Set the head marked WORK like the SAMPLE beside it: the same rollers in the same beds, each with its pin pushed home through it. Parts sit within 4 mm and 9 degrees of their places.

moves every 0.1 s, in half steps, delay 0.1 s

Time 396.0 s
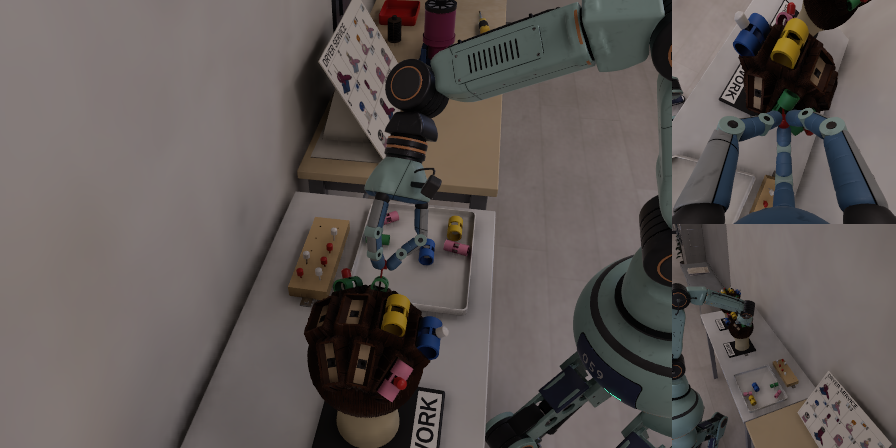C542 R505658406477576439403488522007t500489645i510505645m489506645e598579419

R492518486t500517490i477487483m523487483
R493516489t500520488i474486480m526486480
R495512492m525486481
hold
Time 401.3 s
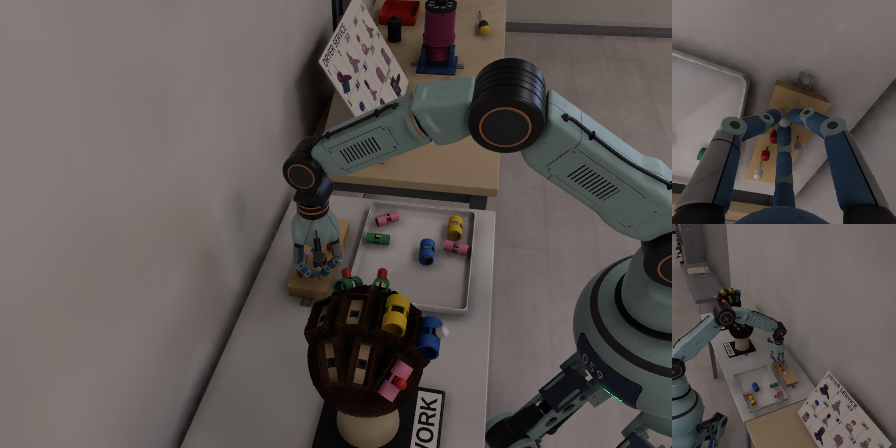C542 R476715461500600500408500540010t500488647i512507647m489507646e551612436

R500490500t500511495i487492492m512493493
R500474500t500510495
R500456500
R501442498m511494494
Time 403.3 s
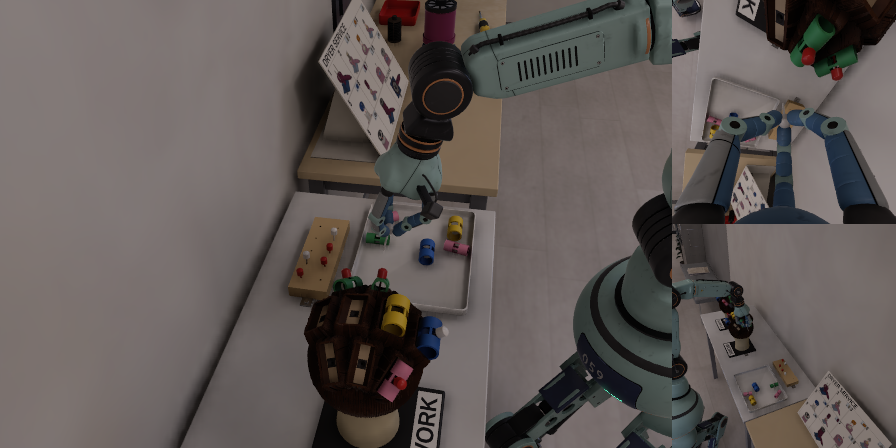C542 R511650416476597506407475527007t500489646i511506646m490506645e614576416

R527454414500496507500
R521456412500496507500
R516462413500496507500
R511470417501496506500
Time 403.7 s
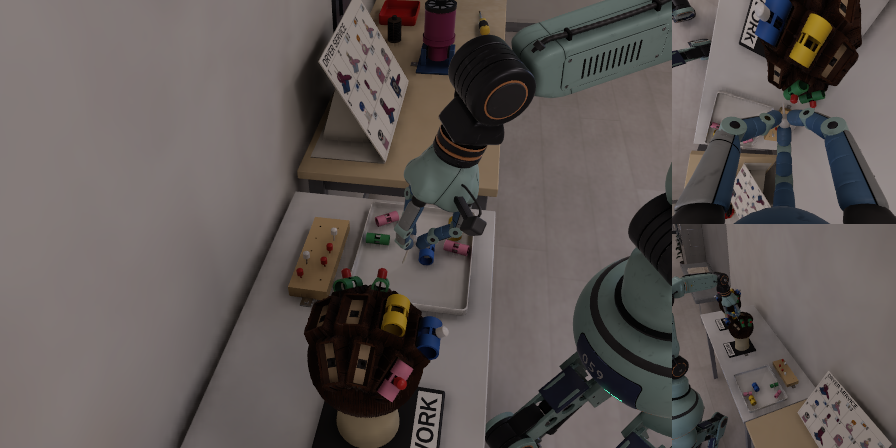C542 R517639394469595506408469524007t500489646i511506646m490506645e619576420

R502480428501496506500
R495490440t500510495i487491492m511494494
R491506457499498502500
R488516474
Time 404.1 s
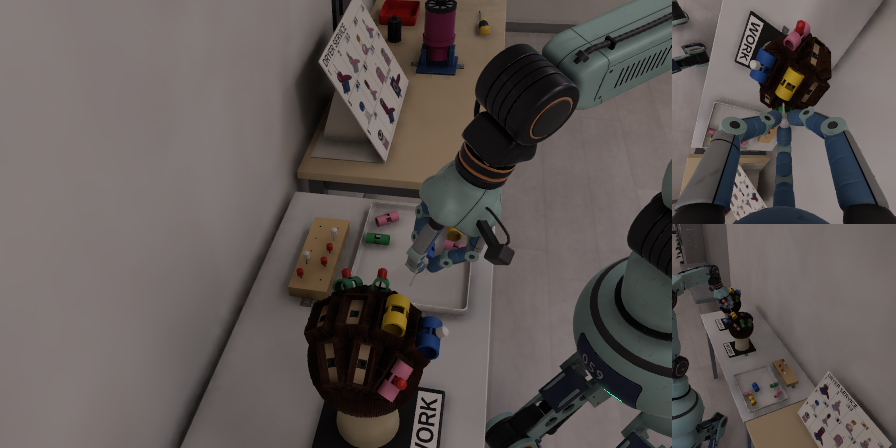C542 R516637381466594507409466521008t500489646i511506646m490506645e614576419

R490518489i487491492
R494516499
R497510501
hold
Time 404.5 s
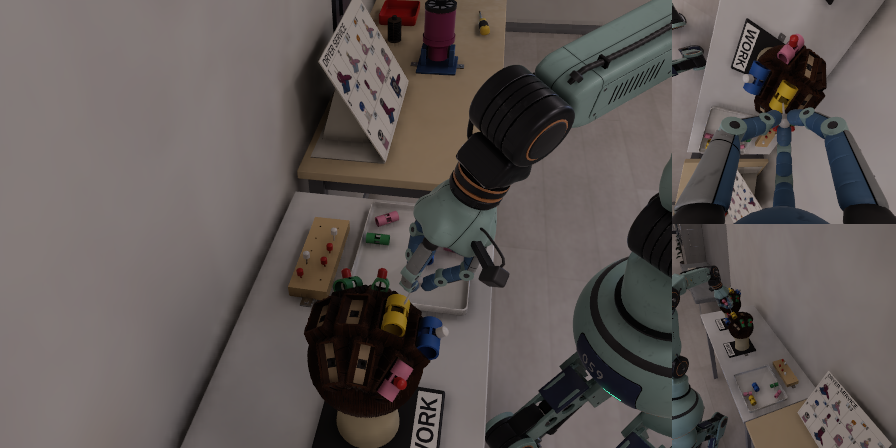C542 R515640379466594507409466521008t500489646i511506646m490506645e612576418

Ri488491492m511494494
hold
Rm510494494
R500500500502500501500
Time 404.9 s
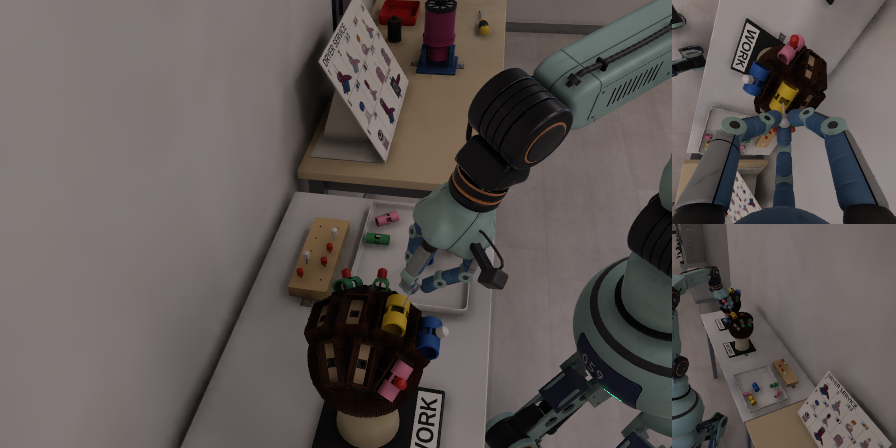C542 R515640379466594506409466521008t500489646i511506646m490506645e612576418

hold
hold
R496504502501500503500
R495512504501500506500
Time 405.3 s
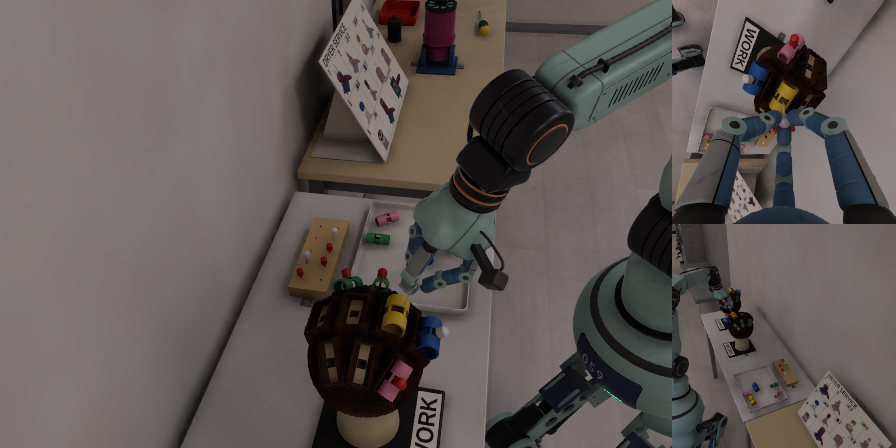C542 R514640379466594507409465521008t500489646i511506646m490506645e612576418

R493520503501500506500
R492526502500500504500
R489528503501500503500
R489526503
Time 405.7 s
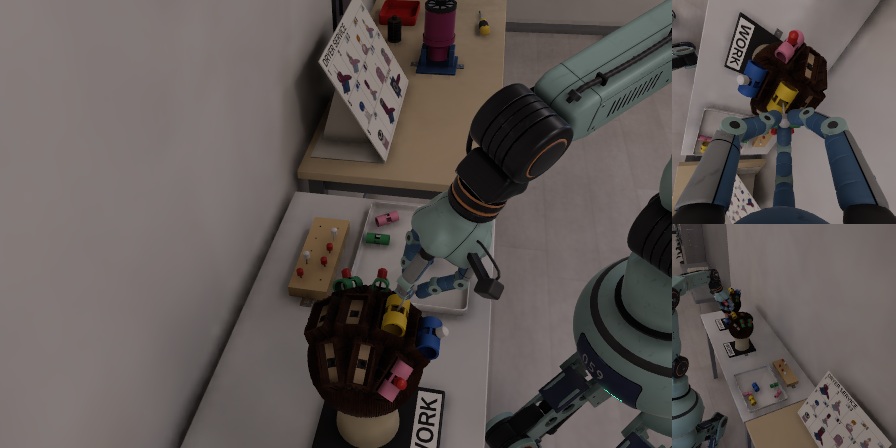C542 R512646380462592508410461521008t500489646i511506646m490506645e612576418

R489522503
R489524503t500512494i485490490m512493493
R492524502t500513493i483489489m514492492
R490526501t500515491i481487486m517490489
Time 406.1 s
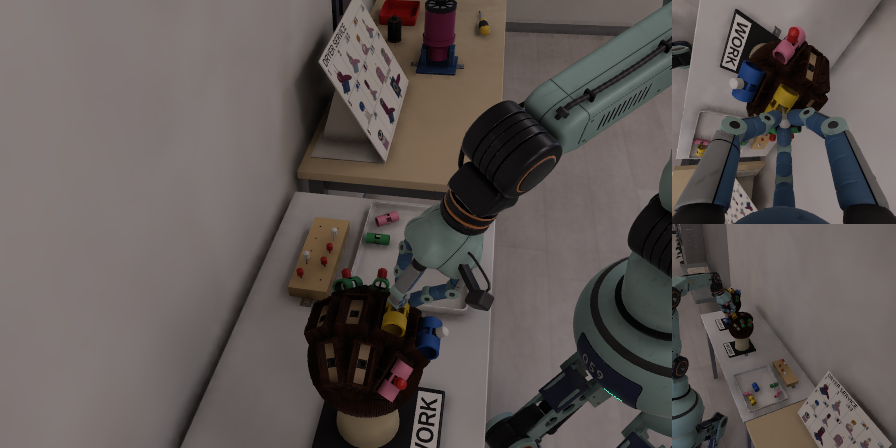C542 R511649380462592508410461521007t500489646i511506646m490506645e610577417

R489524503t500516491i480487486
R490520501
R493516500t500517490i479486485m518489488
R494510501m519489488
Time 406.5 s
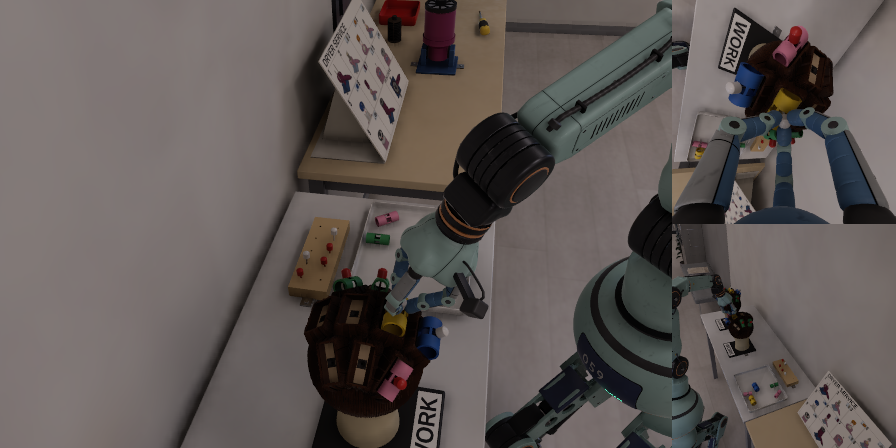C542 R510652381462592508410461521007t500489646i511506645m490506645e609577417

R496504502i478486484
R497498501
hold
hold
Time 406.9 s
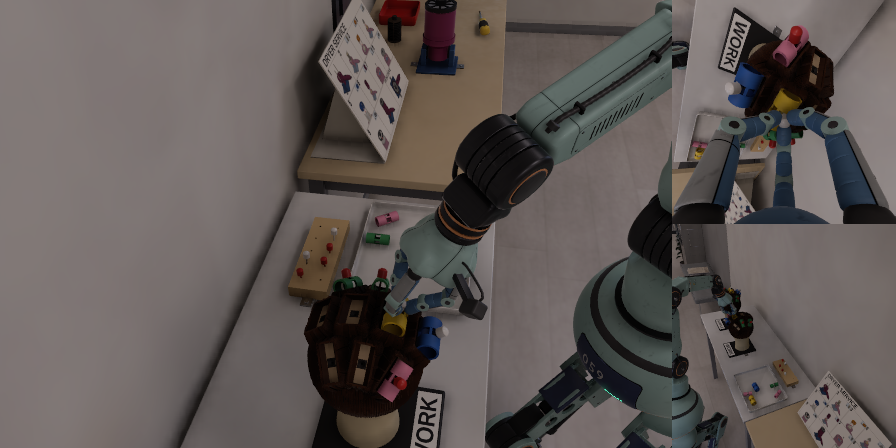C542 R510652381462592508410461521007t500489646i511506645m490505645e609577417

R500498500t500514492i483490489m514492491
R500496500t500505498i494496497m505497498
R500496500t500499500i501500500m499500500
Rt500497500i502502500m497502500
Rt500497499i503502499m497502499
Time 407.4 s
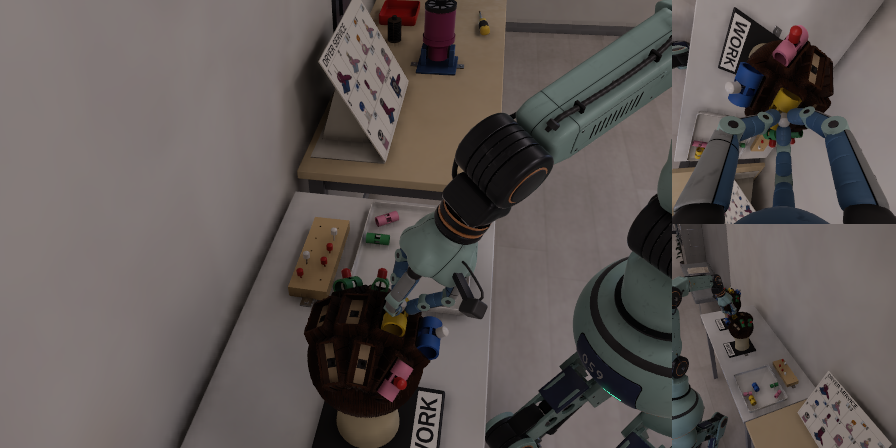C542 R510651381462592508410461521012t500486647i513506646m488506646e610577417

R501496498t500498499
R506488499
R508478498t500499500
R511472497497506498500t500498501i501501501m498501501
